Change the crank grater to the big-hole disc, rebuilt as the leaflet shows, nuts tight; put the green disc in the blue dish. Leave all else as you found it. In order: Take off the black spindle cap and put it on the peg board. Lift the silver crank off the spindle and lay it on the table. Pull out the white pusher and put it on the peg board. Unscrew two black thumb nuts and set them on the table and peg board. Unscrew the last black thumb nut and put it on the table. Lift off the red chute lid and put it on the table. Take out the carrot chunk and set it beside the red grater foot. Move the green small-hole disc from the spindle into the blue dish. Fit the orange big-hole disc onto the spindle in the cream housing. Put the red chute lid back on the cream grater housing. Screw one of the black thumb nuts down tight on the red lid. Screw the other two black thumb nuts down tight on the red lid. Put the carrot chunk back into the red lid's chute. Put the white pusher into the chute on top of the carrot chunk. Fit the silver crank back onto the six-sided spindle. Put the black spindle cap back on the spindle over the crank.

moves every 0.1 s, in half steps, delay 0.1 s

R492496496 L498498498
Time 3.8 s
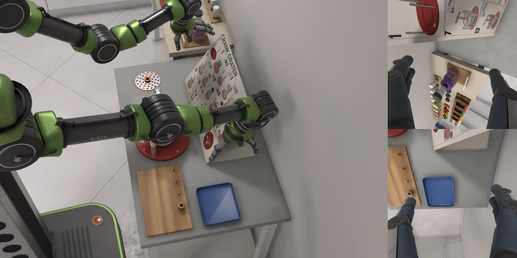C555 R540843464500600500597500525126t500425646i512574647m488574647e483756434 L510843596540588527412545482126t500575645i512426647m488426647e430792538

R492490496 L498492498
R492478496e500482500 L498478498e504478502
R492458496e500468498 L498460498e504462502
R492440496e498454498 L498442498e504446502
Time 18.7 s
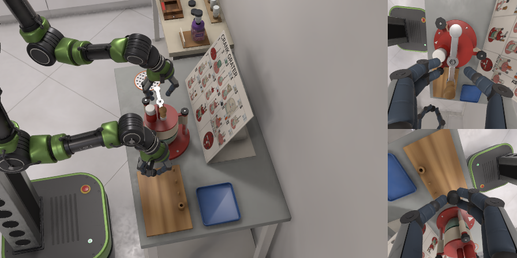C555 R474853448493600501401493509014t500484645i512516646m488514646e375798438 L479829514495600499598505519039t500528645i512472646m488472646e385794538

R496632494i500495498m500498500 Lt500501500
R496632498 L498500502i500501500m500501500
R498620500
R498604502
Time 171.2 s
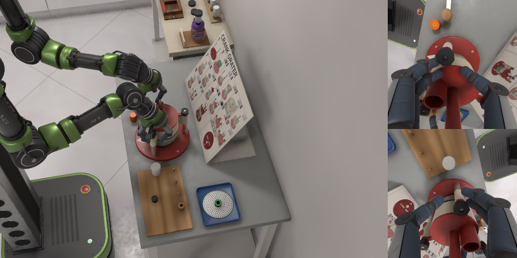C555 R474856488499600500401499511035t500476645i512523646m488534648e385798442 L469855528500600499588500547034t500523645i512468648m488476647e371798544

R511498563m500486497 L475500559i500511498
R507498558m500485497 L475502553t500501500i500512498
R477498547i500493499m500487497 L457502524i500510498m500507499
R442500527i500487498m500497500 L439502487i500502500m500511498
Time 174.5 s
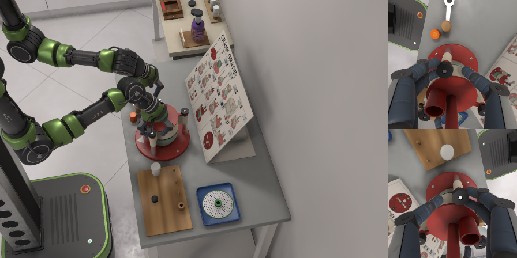C555 R475856496499600500401499511037t500475645i512534648m488523647e390798446 L466855535500600499588500547037t500525646i512476647m488467648e366798546

R443500525i500487499m500498500 L439502487i500503499m500512498
R440500495i500489498m500503500 L456500462i500498501m500511498
R464498468i500497500 L484498457m500503500
R486498455i500501500m500503500 L510498459i500497501m500499500
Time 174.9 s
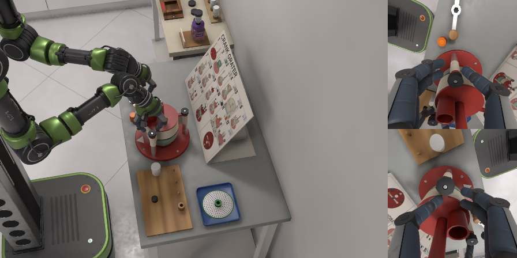C555 R469856499500600500401500511030t500475645i512522646m488521646e386798445 L459856533501600500588500547030t500525646i512478646m488478646e360799547

R497500452 L522498455
R489502447 L519500449
R485502447t500506499 L515500449t500493498
R513500453t500508499 L533498474t500493498
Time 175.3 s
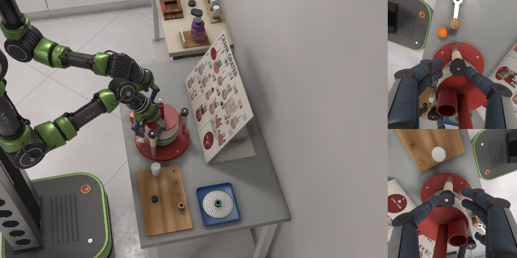C555 R468856491500600500401500511037t500470646i512523646m488523646e381798440 L463856526500600500588500547035t500529646i512476647m488476646e365798545

R550498467t500508498 L558496505t500493498
R556498497t500504499 L551496527
R541500526t500499500 L520500541t500500501
R517502547 L489502547t500502501
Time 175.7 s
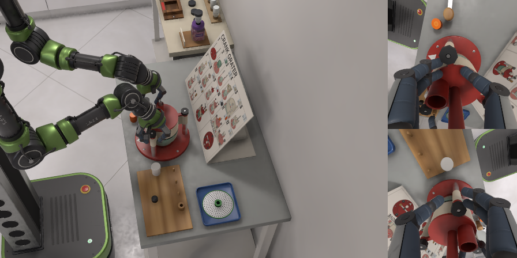C555 R473856487499600500401499511032t500477645i512523646m488528647e384798441 L470856526500600500588500547031t500522644i512473647m488476646e371798543

R509498559 L475502555i500506499
R511498563m500487498 L475502559t500502500i500511498
R507496558m500485498 L475500555i500513497
R477498547m500487498 L455500526i500512497
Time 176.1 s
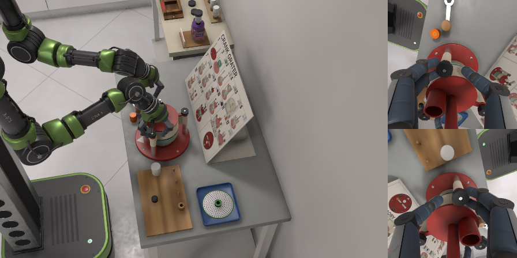C555 R475856494499600500401499511038t500475645i512533648m488527647e388798445 L466856533500600499588500547037t500525645i512472647m488468647e367798545

R442500527i500487498m500497500 L439502489i500504499m500511499
R442500497i500489498m500502500 L454500463i500499501m500511499
R464498470i500497500m500504501 L484498457i500497501m500504499
R486498455i500501500 L510498459i500497501m500501500
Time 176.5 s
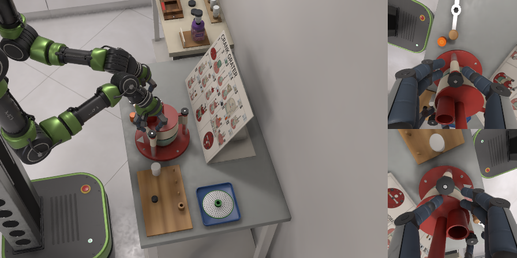C555 R469856499500600500401500511030t500475645i512522646m488521646e386798445 L459856533501600500588500547030t500525645i512479646m488477646e360798547

R495500450 L522498457m500498500
R487502445m500501500 L519500449t500495500
R485502445t500506499 L515498447t500493499
R515502453t500508499 L536498470t500492499
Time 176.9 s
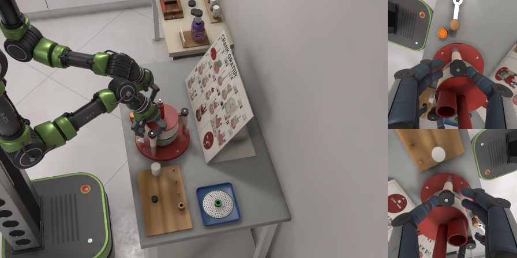C555 R468856492500600500401500511038t500469646i512524646m488523647e382798441 L463856527501600500588500547037t500530646i512477646m488477646e364798546

R550500467t500509499 L558496503t500493498
R556498497t500504499 L553496527t500496499
R539500526t500499500 L528496538t500501500
R517500547 L491502546t500503501
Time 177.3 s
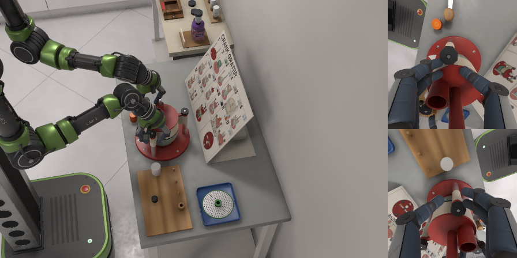C555 R473856487499600500401499511032t500477645i512524646m488528647e384798441 L469856527500600500588500547030t500522645i512474647m488476646e371798543

R509498559m500493499 L473502553
R511498563m500488498 L471504562502502500500i500510499
R509496563m500485498 L471502562i500513498
R477496553m500485497 L452502531t500501500i500513498
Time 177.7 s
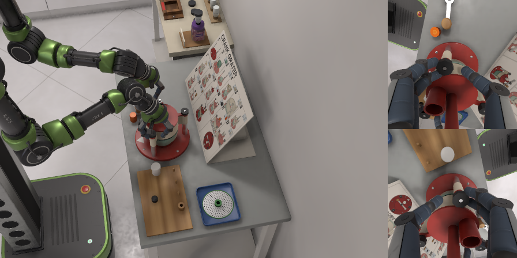C555 R475856493499600500401499511038t500475645i512531647m488530647e388798445 L467856532501600499588500547036t500524645i512470648m488472647e368798545

R444496535i500489498 L432504502i500511497m500507499
R442498503i500487498m500501500 L451502473i500502499m500510498
R465498472i500496500m500504501 L486498463i500497501m500504500
R502498460i500500501 L522496469m500501500
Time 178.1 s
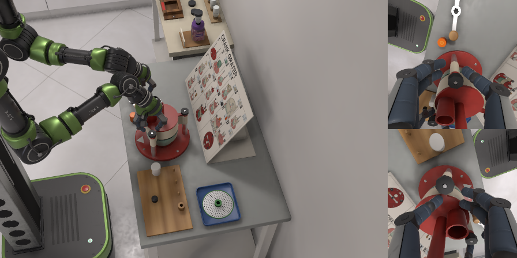C555 R468856499500600500401500511030t500475645i512522646m488521646e385798444 L459856533500600500588500547030t500525645i512479646m488477646e360798547

R524498461t500498500i500503501m500504501 L539496480t500502500i500495501m500497500
R526500469i500503500 L535496488
R515498477498500500500t500497500 L520496493500496500500m500498500
R504496492500492500500t500499500 L506496496500478500500
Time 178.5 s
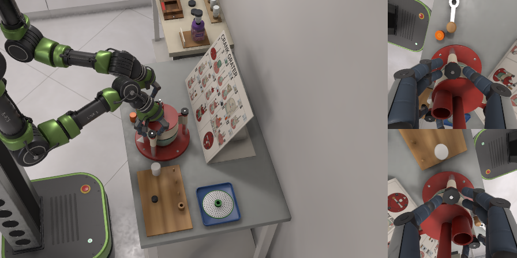C555 R472856493500600500401499511035t500473645i512525647m488525647e385798443 L465856530500600500588500547035t500527646i512475647m488475646e366798546

R498496500500482500500m500501500 L498498500500454500500
R496498502500472500500 L496498502500428500500
R498498502500466498500 L498498502500412500500
R500498500500464498500 L500498500500410500500
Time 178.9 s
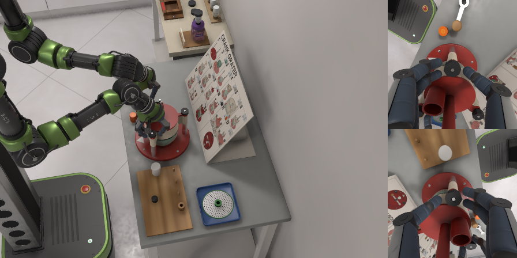C555 R471855493499600500400499501036t500473645i512525647m488525647e385798442 L464856530500600500573500568035t500527646i512475647m488475646e368798544

R500500498500468498500t500504500i500496500m500496500 L500498500502420500500t500496500i500504500m500504500
R498502498500478500500t500510500i500495500m500495500 L498500500502446500500t500495500i500505500
R498502500t500505500i500495500m500495500 L498502502t500495500i500505500m500505500
Rt500505500i500495500m500495500 L496502502500490500500t500495500i500505500m500505500
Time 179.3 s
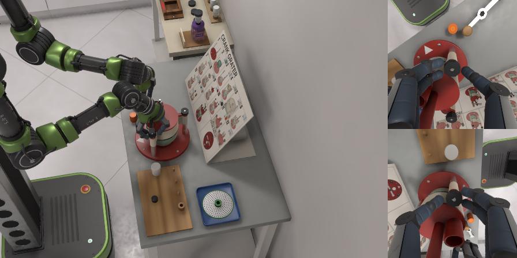C555 R472856493500600500401500484027t500478645i512522647m488522647e383798441 L465856530500600500539500592029t500523645i512478647m488478646e375797542

R498500502t500503500i500495500m500495500 Lt500495500i500505500m500505500
Rt500503499i500498499m500498499 Lt500499500m500505500
Rt500511496i500492497m500492497 Lt500491496i500507497m500505498
Rt500518491i500486494m500486494 Lt500484493i500512495m500510496
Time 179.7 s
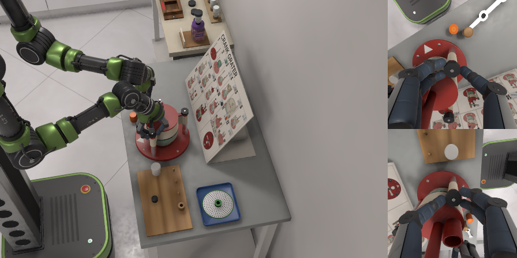C555 R472856493500600500401500483021t500481645i512520646m488519646e383798441 L464856531500600500537500593022t500521646i512481647m488482647e376797542

Rt500520491i500483494m500484494 Lt500482492i500513494m500511495
Rt500514494i500487496m500488496 Lt500483493i500513495
Rt500515494i500486495m500487495 Lt500484494
Rt500517493i500484495m500486495 Lt500483493i500514495m500511496
Rt500516494i500485495
L496496500
hold
Rt500518492i500484494m500485495
Rt500520491i500482493m500483494 Lt500480492i500517494m500514495
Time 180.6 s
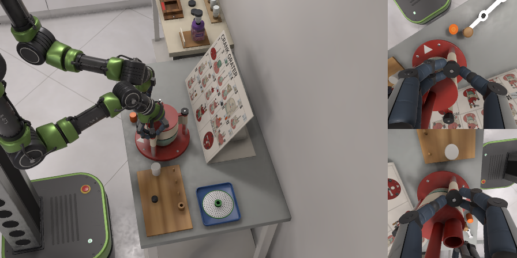C555 R472856493500600500401500483019t500483644i512520646m488518646e383798441 L464856531500600500537500593019t500519644i512482646m488484645e376797542

Rt500522490i500480493m500482493 Lt500478490i500519493m500515494
Rt500521490 Lt500475489i500520492m500517493
Ri500481493 Lt500476489
R498498500500508500500 L496496500500506500500
R498498500500520500500 L496496498500520500500t500477490m500516494
R498498500500536500500t500520491i500482493m500483494 L496496498500536500500
R498498500500548498500 L496496500500548500500
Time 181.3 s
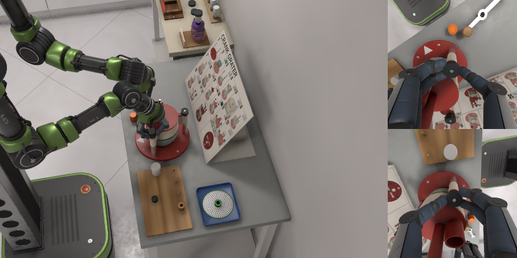C555 R472856493499600500401499489018t500484644i512519646m488518646e384798442 L464856531500600500542500591018t500518644i512482646m488484645e375797542

R498498502500558498500 L496496500500556500500t500477490i500518493m500515494
R498498502500562498500 L496496500500562500500
R498498502500556500500 L496496500500558498500
R498498502500544500500 L494496500500546498500t500478490m500514494
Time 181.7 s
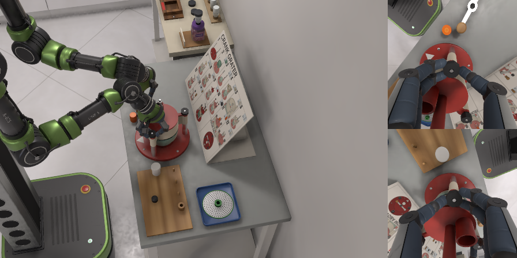C555 R472856493500600500402500520018t500483644i512519646m488518646e386798443 L465856531499600500567500575018t500519644i512482646m488484645e371798543

R498498500500490500500 L498498500500490500500
hold
hold
L498498500
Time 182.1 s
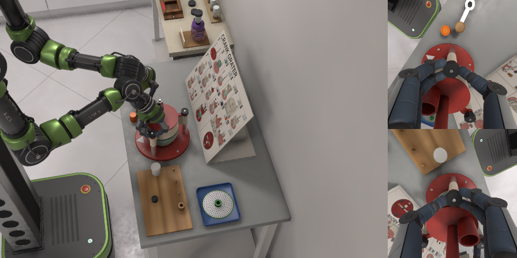C555 R472856493499600500402499520018t500483644i512519646m488518646e386798444 L464856531499600500567500574018t500518644i512482646m488484645e370798544

hold
Rt500515494i500485495m500487495 Lt500486495i500512496m500510497
Rt500513495i500487496m500489496 Lt500497499i500503499m500503499
R498498500500504498500 L498496500500508500500t500501500i500499500m500499500
R498498500500516498500t500513495 L498496500500530500500t500502500i500498500m500498500
R498498500500530500500 L498498500500556500500t500503500i500497500m500497500
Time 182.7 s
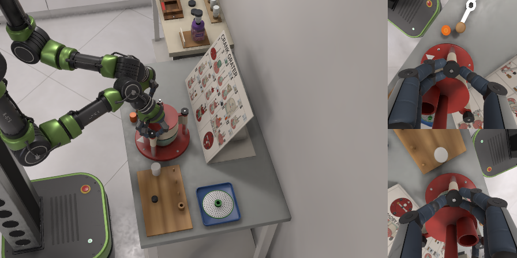C555 R472856493500600500402500519019t500483644i512519646m488518646e386798444 L464856531499600500567501575021t500520645i512481646m488483646e371798544

R498498500500544500500 L496498500500582500500t500505500i500495500m500493500
R498498502500554500500t500516493i500485494m500486495 L496498502498596498500t500509500i500492500m500490500
R498498502498560500500t500518492i500483494m500484494 L498498502498596498500i500494500
R498498502498558500500t500520491i500482493m500483494 L500498502498582498500t500504501
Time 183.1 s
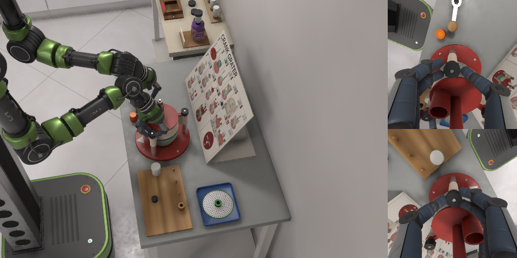C555 R472856493500600501408500539019t500483644i512519646m488518646e388798446 L464856531498600500590501544032t500525645i512476646m488477646e366798545

R498500500498548500500t500521491m500484494 L502498500500552498500m500498501
R498498500500536500500m500485494 L498498500500526498500
R496498498500528500500t500520491
R496498498500524500500 L496498500
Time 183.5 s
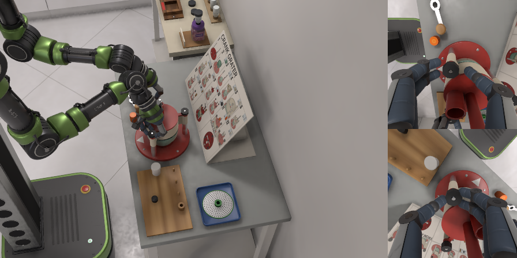C555 R472856493500600500422500562019t500483644i512519646m488517646e392797449 L465856531499600500600501509040t500529646i512472646m488471647e363798547

R496498498500522500500m500487495
R496498498500522500500 L498498500
R494498498500520500500m500489496
R494498498500518500500
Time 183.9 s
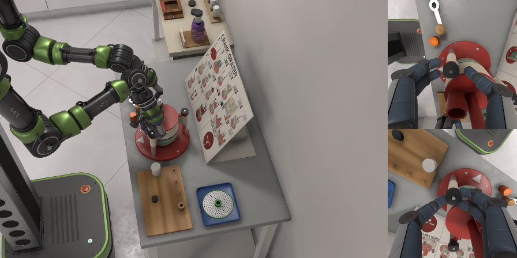C555 R472856493500600500430500571018t500483644i512520646m488515645e393797450 L465856531500600500600500508040t500529646i512472646m488472647e362798547

R498498500500498500500m500491497
hold
hold
hold
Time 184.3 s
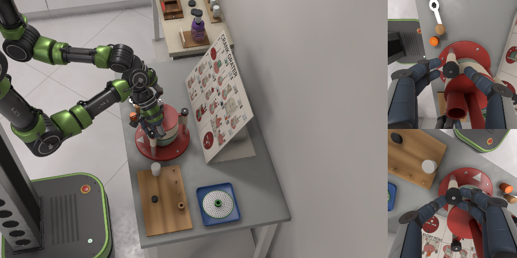C555 R472856493500600500431500572017t500483644i512520646m488514645e394797451 L464856531500600500600500508040t500529646i512472646m488472647e362798547

hold
L498482500t500501500i500498500m500499500
Rt500514494i500486495m500494498 L496466500
Rt500505498i500495498m500498499 L488454503500498500500
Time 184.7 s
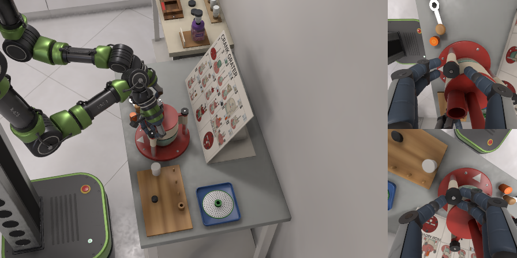C555 R472856493500600500430500572017t500483644i512520646m488514645e394797451 L465855531500600500600500508041t500529646i512472647m488471647e362798547

R496494498t500499500i500501500m500501500 L476458507500494500500t500501500
R496478498t500498500i500502500m500502500 L453472515500486500500
R496462498t500497500i500503500m500503500 L433492524500478500500
R496452492500498500500t500496500i500504500m500504500 L424520526500476500500
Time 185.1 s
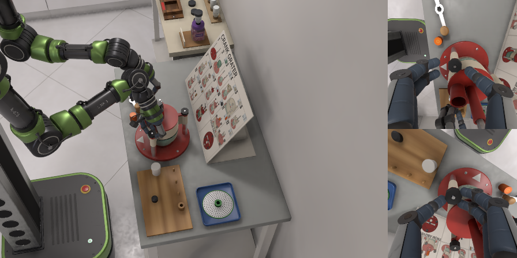C555 R472855493500600500431500572022t500481645i512522646m488516645e394797451 L462849532500600500599500511042t500530646i512471647m488471647e359798547

R499456484500492500500t500487501i500511500m500514501 L433548522500480500500
R501472476500480500500i500509500m500514501 L455580514
R504486470500466500500t500490501i500507500m500512501 L476606507502494500500
R504496464500456500500t500495500 L492618502
